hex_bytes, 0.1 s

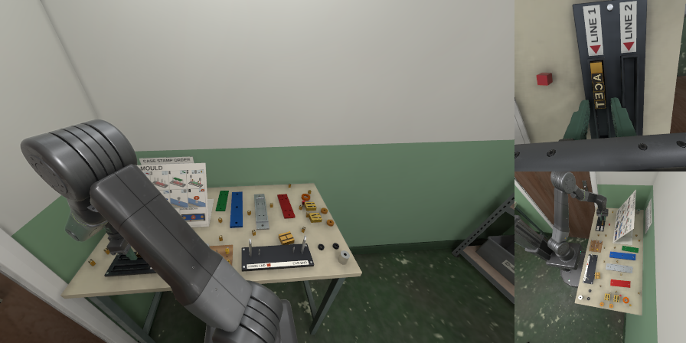R -459 640 400, 0 100 0, 7 0 -100, 28. Base. Camera 678, 0 56 83, 100 0 0

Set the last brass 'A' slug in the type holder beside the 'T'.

8597CE76281C7F8855BDD800800800
